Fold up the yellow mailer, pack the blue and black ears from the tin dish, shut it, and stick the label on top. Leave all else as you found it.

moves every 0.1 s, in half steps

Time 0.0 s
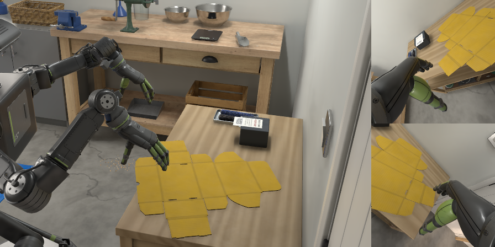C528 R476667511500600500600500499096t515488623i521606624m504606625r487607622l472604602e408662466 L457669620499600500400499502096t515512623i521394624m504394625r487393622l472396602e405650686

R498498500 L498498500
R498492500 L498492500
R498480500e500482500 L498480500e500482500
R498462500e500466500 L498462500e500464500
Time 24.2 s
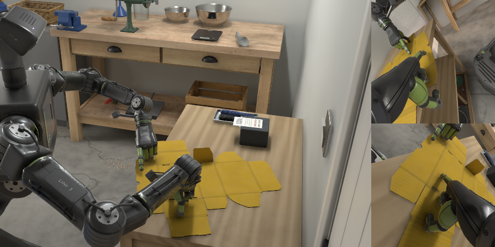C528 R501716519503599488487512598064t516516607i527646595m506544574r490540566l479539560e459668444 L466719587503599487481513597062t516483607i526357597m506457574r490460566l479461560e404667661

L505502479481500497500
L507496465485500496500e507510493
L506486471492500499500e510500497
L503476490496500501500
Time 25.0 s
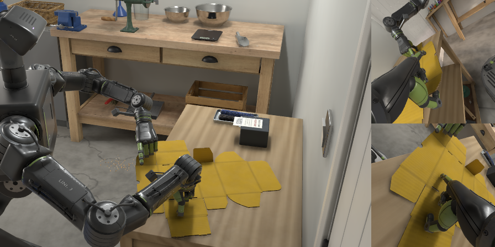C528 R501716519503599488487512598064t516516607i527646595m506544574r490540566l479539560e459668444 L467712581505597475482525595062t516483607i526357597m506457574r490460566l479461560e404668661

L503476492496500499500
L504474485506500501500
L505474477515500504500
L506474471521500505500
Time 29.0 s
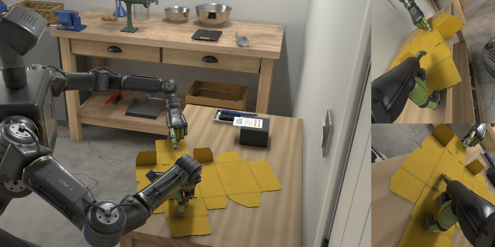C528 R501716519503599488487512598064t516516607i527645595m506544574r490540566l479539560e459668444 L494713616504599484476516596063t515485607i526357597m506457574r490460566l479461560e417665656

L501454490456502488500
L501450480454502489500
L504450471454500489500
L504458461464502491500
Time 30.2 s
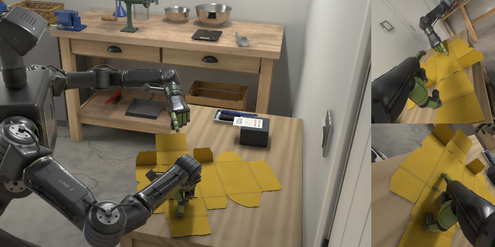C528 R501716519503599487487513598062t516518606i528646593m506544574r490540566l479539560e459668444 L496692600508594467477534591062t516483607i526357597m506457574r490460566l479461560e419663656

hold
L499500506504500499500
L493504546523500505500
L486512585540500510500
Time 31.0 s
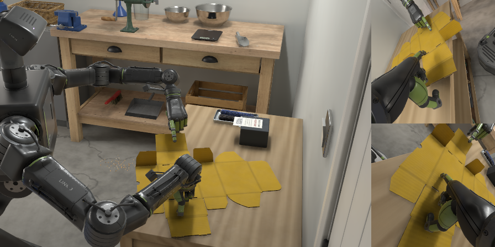C528 R501716519503599488487512598063t516517606i528646594m506544574r490540566l479539560e459668444 L493709621501600498476502597062t516483607i526357597m506457574r490460566l479461560e418659658

L500580500
L502542498
L502516500
hold
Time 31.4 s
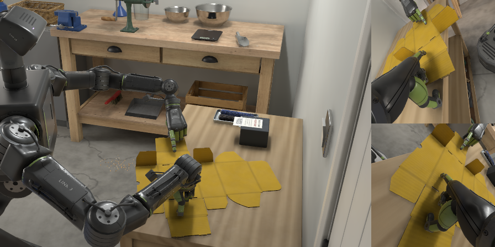C528 R501716519503599488487512598063t516517606i528646594m506544574r490540566l479539560e459668444 L493716621501600498476502597061t516483606i526357597m506457574r490460566l479461560e418663656

L500506500500500502500
hold
L500506498
L503506490
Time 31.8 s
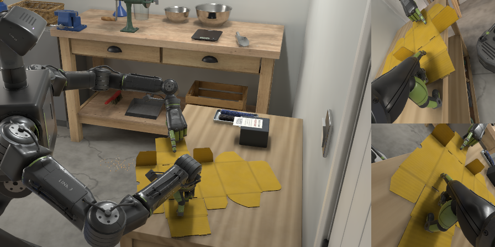C528 R501716519503599488487512598063t516517606i528646594m506544574r490540566l479539560e459668444 L493717621501600499476502597061t516483606i526357597m506457574r490460566l479461560e418663656

L503506479
L504506469
L504502469496500501500
L503488481483500496500
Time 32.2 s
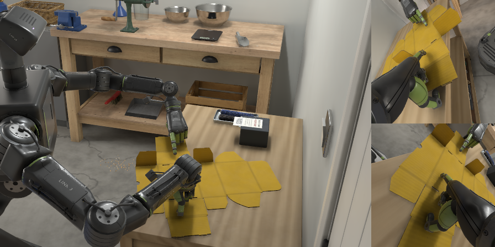C528 R501716519503599488487512598063t516517606i528646594m506544574r490540566l479539560e459668444 L494716615501600497476503597061t516483607i526357597m506457574r490460566l479461560e419664655

L501472494471500492500
L500460502460500490500
L499456496456500488500
L503454490454500489500
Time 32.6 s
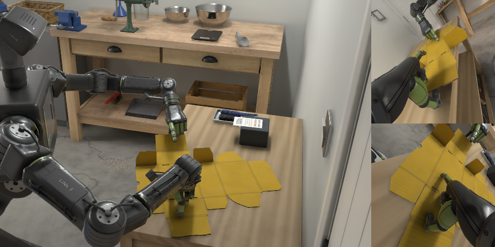C528 R501716519503599488487512598063t516517606i528646594m506544574r490540566l479539560e459668444 L494709614508596472477529593062t516483607i526357597m506457574r490460566l479461560e415667657

L503452481456500490500
L504458473467502493500e497510496
L505468467481502495500
L506476461500500500500
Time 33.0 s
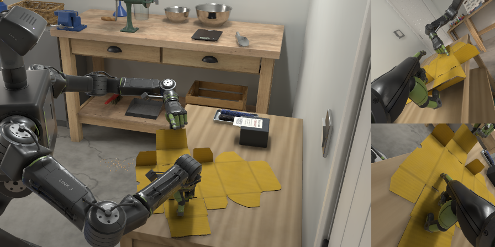C528 R501716519503599488487512598063t516517606i528646594m506544574r490540566l479539560e459668444 L495700607513586450480552583062t516483607i526357597m506457574r490460566l479461560e414669656

L508480460517498504500
L507466465527500506500
L506456471527500508500
L505466481519498505500
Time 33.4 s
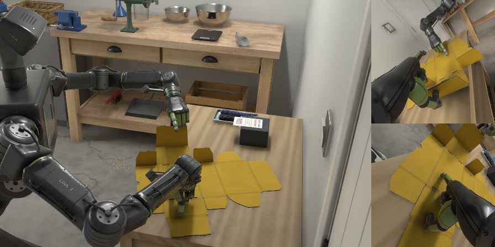C528 R501716519503599488487512598063t516517606i528646594m506544574r490540566l479539560e459668444 L496693601509593466478535591062t516483607i526357597m506457574r490460566l479461560e418664656

hold
hold
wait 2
L500500500
hold
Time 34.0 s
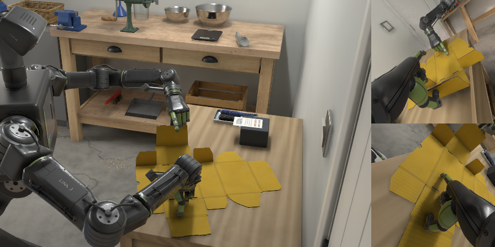C528 R501716519503599488487512598063t516517606i528646594m506544574r490540566l479539560e459668444 L496692600509594467477534591062t516483607i526357597m506457574r490460566l479461560e418663656

L500500498
hold
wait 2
L503488477507502503500
L507474454515502504500
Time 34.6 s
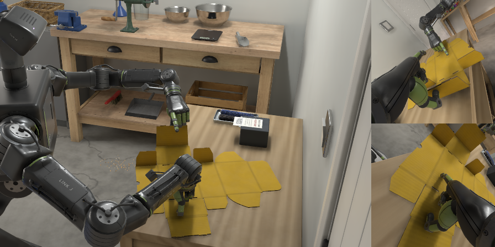C528 R501716519503599488487513598063t516517606i528646594m506544574r490540566l479539560e459668444 L496692599508595469477532592062t516483607i526357597m506457574r490460566l479461560e419662656

L511466438521500505500e538466484
L513464435521498505500e543462479
L512466432515500504500e545470473
L512474430508500503500
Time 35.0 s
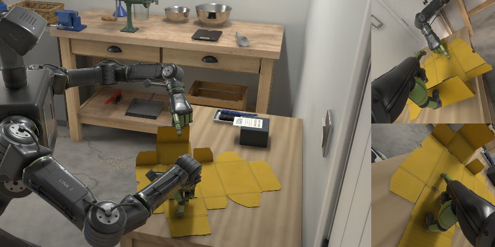C528 R501716519503599488487512598063t516517606i528646594m506544574r490540566l479539560e459668444 L498684586505598482477519595062t516483607i526357597m506457574r490460566l479461560e428655651

L512484428
L512494428
L512506430
L513516433
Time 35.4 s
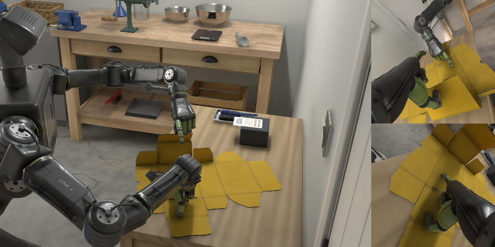C528 R501716519503599488487512598063t516517606i528646594m506544574r490540566l479539560e459668444 L501683571504599483476517596062t516483607i526357597m506457574r490460566l479461560e436655644

L512522442
L508518458
L498486512e494488511
L489450566
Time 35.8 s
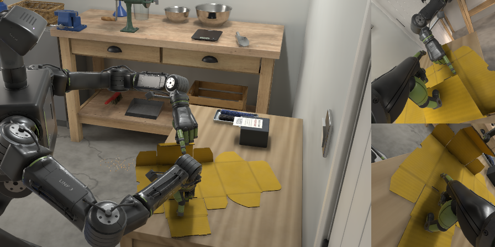C528 R501716519502599488487512598062t516518606i528646593m506544574r490540566l479539560e459668444 L502685563504599483476517596062t516483607i526357597m506457574r490460566l479461560e439655640

L486430583
R495524497 L481436565500496500500
R493524493 L452462533502476502500
R492524489 L420488508503454506500
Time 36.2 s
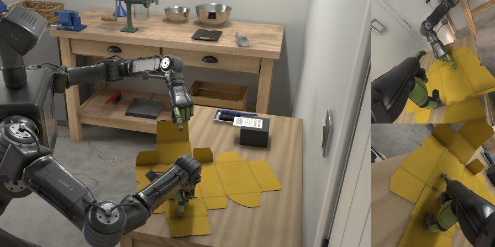C528 R501716519503599488487512598062t516518606i528646593m506544574r490540566l479539560e459668444 L496673577505599484469517594062t516483607i526357597m506457574r490460566l479461560e431650650

R490524489 L402504490503440508500
L402510482503438506500
R495524491 L418524467503438506500
L438538452501438508500
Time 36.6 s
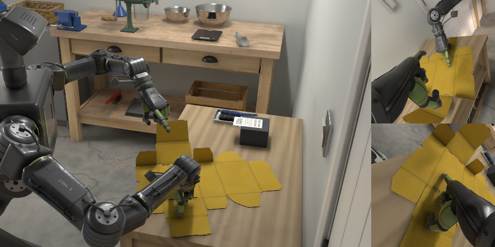C528 R501716519503599488488512598062t514518606i526646593m506544574r490540566l479539560e459668443 L477676574507599490431512572062t516483607i526357597m506457574r490460566l479461560e419647659

Ri501496505 L462552437501436508500
Ri502493508 L479562428503436506500e587524433
Ri502489512 L488568421503436506500
Ri503487514 L490570421503436506500
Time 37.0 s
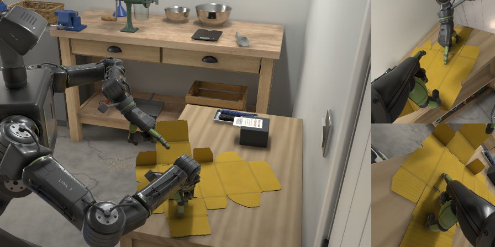C528 R501716519503599488488513598062t514519606i526647592m506544574r490540566l479539560e459668443 L470689560506600495406507534062t516483607i526357597m506457574r490460566l479461560e434652647

Ri503487514 L492574428503434504500
L493578438503434504500
L496588460503436506500e535564394
L497594482503440506500e519542422
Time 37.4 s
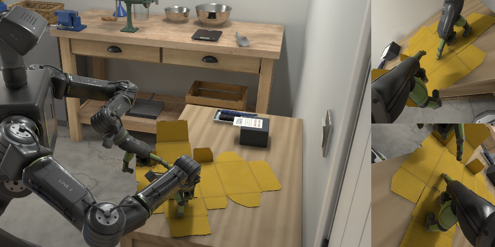C528 R501716519503599488488512599062t514518606i527646594m506544574r490540566l479539560e459668443 L469706547503600499401503487062t516483607i526357597m506457574r490460566l479461560e448665621

L500564498502460502500e510518458
L500524502
hold
L498498500
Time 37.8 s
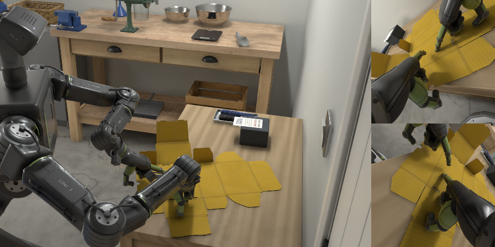C528 R501716519503599488488512599062t514518606i528646594m506544574r490540566l479539560e459668443 L469715547502600501405503470062t516483607i526357597m506457574r490460566l479461560e449668615

hold
L499498496
L501500494
L501512494
L502524498
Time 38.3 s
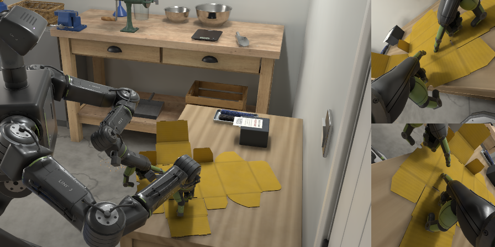C528 R501716519503599488488512599062t514518606i528646594m506544574r490540566l479539560e459668443 L469715546502600501405502470062t516483607i526357597m506457574r490460566l479461560e449669614

L506520501
L515508504
L521498505
L523494505
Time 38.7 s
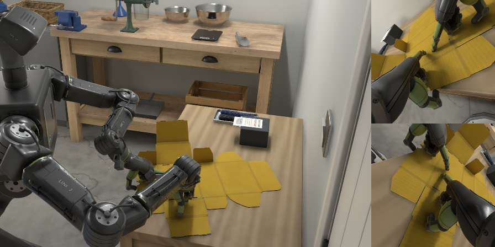C528 R501716519503599488488512599062t514518606i528646594m506544574r490540566l479539560e459668443 L472718546502600501405502470062t516483607i526357597m506457574r490460566l479461560e448669615

L516482502504500487500
L512466502508498473500e514478484
L510460501509498466500
L510462501508498471500
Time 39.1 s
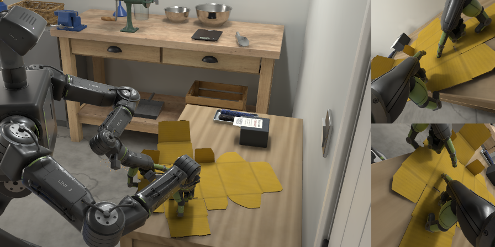C528 R501716519503599488489512599062t514518606i526646594m506544574r490540566l479539560e459668443 L474713547517598505406518470064t515486608i526357597m506457574r490460566l479461560e450666613

L512466502506498483500
L517466504502498498500
L521466505496500511500
L527468506493500519500
